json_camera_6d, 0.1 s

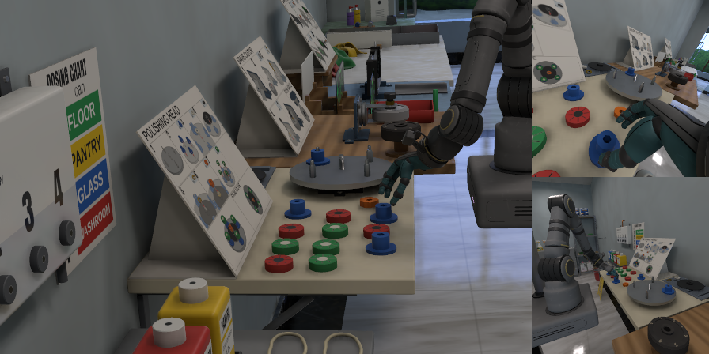R 245 36 1758, -46 87 17, -17 -27 95, 51, tips 13 7 105, 18 71 105, 4 71 105. Base. Camera 581, -6 -96 -27
{"arm": {"position": [0.245, 0.036, 1.758], "rotation": [-0.873, -0.408, -0.266, -0.165, -0.266, 0.950], "gripper": 0.051, "thumb": [0.013, 0.007, 0.105], "index": [0.018, 0.071, 0.105], "middle": [0.004, 0.071, 0.105]}, "base": [0.000, 0.000, 0.000]}

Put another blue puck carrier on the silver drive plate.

{"arm": {"position": [0.236, 0.054, 1.761], "rotation": [-0.873, -0.407, -0.267, -0.172, -0.255, 0.952], "gripper": 0.047, "thumb": [0.013, 0.009, 0.105], "index": [0.018, 0.069, 0.105], "middle": [0.004, 0.071, 0.105]}, "base": [0.000, 0.000, 0.000]}
